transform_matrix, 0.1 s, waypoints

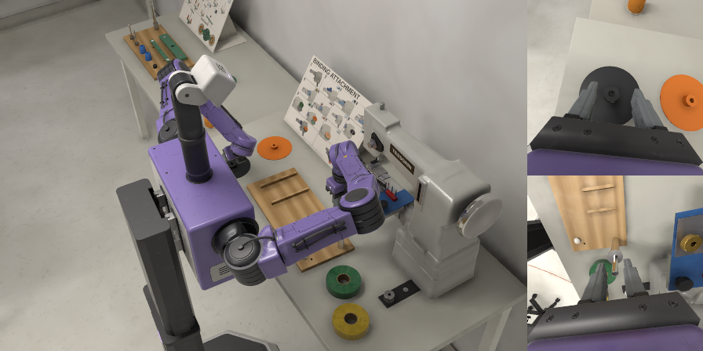R 477 6 220, 0 0 -100, 100 7 0, 30. L 316 540 71, -1 65 -76, 100 2 0, 58. Base. Camera -204 -1096 1627, 26 67 -70, 91 -42 -6
right matrix: -0.075 0.997 -0.003 0.477 0.997 0.075 0.001 0.006 0.001 -0.003 -1.000 0.220; gripper: 0.030
left matrix: -0.016 1.000 -0.008 0.316 0.760 0.017 0.650 0.540 0.650 0.004 -0.760 0.071; gripper: 0.058
base: 0.000 0.000 0.000

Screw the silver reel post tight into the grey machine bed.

right matrix: -0.067 0.998 -0.002 0.477 0.998 0.067 0.003 0.006 0.003 -0.002 -1.000 0.195
left matrix: -0.013 1.000 -0.011 0.316 0.761 0.017 0.649 0.539 0.649 0.000 -0.761 0.071
